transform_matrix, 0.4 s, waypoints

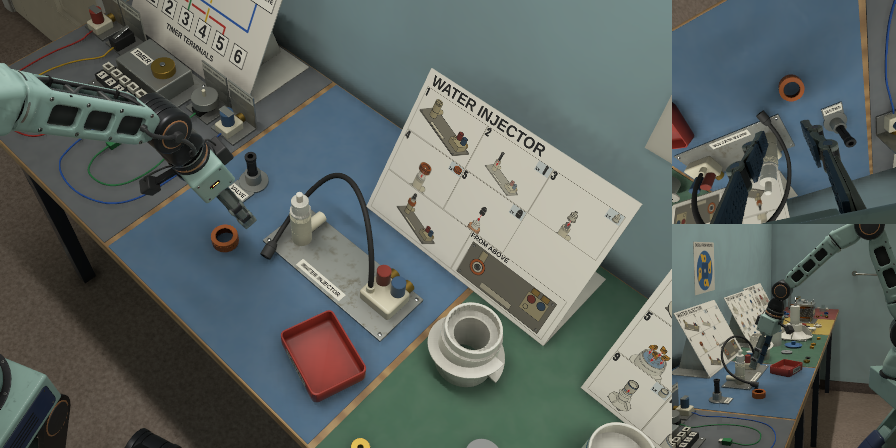R 486 -225 127, 28 -17 -95, 52 86 0, 54. Base. Camera -175 -672 1149, 55 21 -81, 37 -93 0
matrix: -0.808 0.518 0.281 0.486 0.490 0.856 -0.167 -0.225 -0.327 0.003 -0.945 0.127; gripper: 0.054
base: 0.000 0.000 0.000

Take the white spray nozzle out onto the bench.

matrix: -0.722 0.543 0.429 0.508 0.472 0.840 -0.269 -0.295 -0.506 0.009 -0.862 0.132; gripper: 0.051
